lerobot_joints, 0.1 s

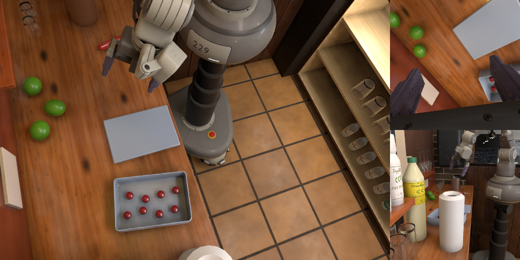R joints -8 18 -12 122 -26 32 0, 463 -83 264, 18 -30 -94, -28 90 -34, 94. Torso joints 335. Camera 759 147 834, -40 -7 -91, -43 90 12
{"j1.pos": -7.9, "j2.pos": 18.3, "j3.pos": -11.8, "j4.pos": 121.6, "j5.pos": -25.7, "j6.pos": 31.5, "j7.pos": 0.0, "grip.pos": 100, "t1.pos": 334.6}

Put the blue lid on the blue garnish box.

{"j1.pos": -24.1, "j2.pos": 26.1, "j3.pos": -25.2, "j4.pos": 127.3, "j5.pos": -48.3, "j6.pos": 18.2, "j7.pos": 20.8, "grip.pos": 100, "t1.pos": 334.6}
